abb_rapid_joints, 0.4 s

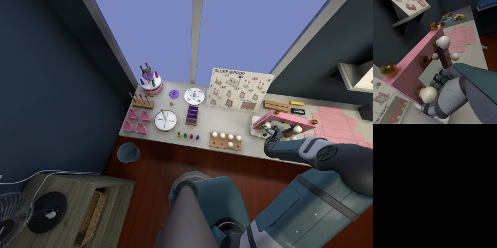R joints -40 53 112 -38 85, 509 426 182, 8 85 -52, 92 -26 -29, 43, tips 16 17 124, 24 76 125, 7 75 125. Torso joints 766. Base. Head 80 67. Camera -50 230 913, 7 38 -92, 99 -17 0
MoveAbsJ [-40.3,52.9,111.8,-38.4,84.5], vmax, fine, tool0;
g_MoveTo 43.5;
Set_thumb [15.6,17.1,124.0];
Set_index [23.9,76.1,125.3];
Set_middle [6.8,75.0,125.0];
Set_torso [765.9];
Set_base [0.0,0.0,0.0];
Set_head [80.1,67.0];

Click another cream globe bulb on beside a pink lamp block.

MoveAbsJ [-39.9,52.2,113.0,-38.9,84.5], vmax, fine, tool0;
g_MoveTo 44.0;
Set_thumb [15.7,17.3,124.5];
Set_index [24.4,76.3,125.8];
Set_middle [6.8,76.2,125.0];
Set_head [80.0,67.0];
